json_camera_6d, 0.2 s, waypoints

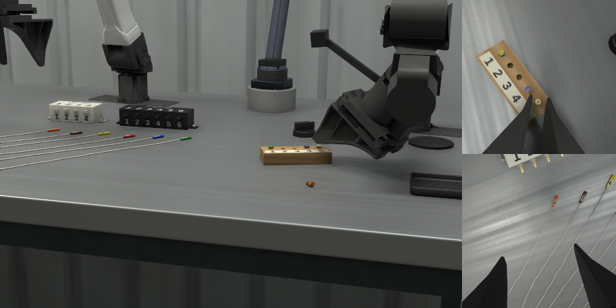R -353 -161 1118, 0 98 22, 92 9 -37, 75. L 135 -28 977, -45 66 60, 67 -19 72, 16. Camera 261, 1 -97 -26
{"right": {"position": [-0.353, -0.161, 1.118], "rotation": [0.381, -0.204, 0.902, 0.924, 0.087, -0.371], "gripper": 0.075}, "left": {"position": [0.135, -0.028, 0.977], "rotation": [-0.594, -0.722, 0.354, 0.665, -0.194, 0.721], "gripper": 0.016}}

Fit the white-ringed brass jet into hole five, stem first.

{"right": {"position": [-0.353, -0.161, 1.118], "rotation": [0.381, -0.203, 0.902, 0.924, 0.087, -0.371], "gripper": 0.075}, "left": {"position": [0.137, -0.052, 0.970], "rotation": [-0.609, -0.694, 0.385, 0.666, -0.183, 0.723], "gripper": 0.018}}
